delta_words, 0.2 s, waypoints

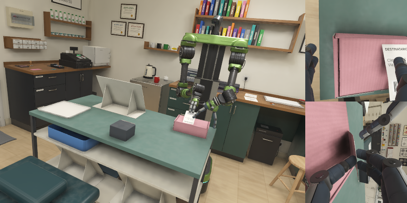R 343 448 1317, -33 36 -88, -12 -93 -33, 0, tips 0 -6 145, 12 7 146, -12 6 146. L 414 466 1211, -24 97 -3, -90 -22 37, 126, tips 0 75 146, 12 -74 147, -12 -74 147. Base. Camera 1439, 4 29 96, 99 -12 0

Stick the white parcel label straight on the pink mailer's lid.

R right 2 down 16 away 7 tipaway 3 tipright 1t500508497i500493497m500493497 L left 16 down 15 away 4 tipaway 1 tipleft 1t500500500i500500500m500500500 B500500500
